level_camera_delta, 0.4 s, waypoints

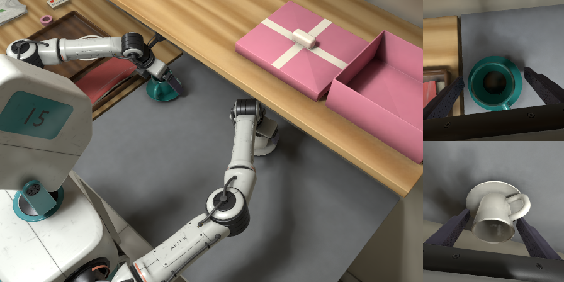R 142 1096 784, 22 90 37, -85 -1 52, 100. L -173 1098 1006, 25 92 31, 78 0 -63, 128. Camera 1140, -1 82 57, 100 1 0

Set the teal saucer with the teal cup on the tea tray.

R488451479 L494518493
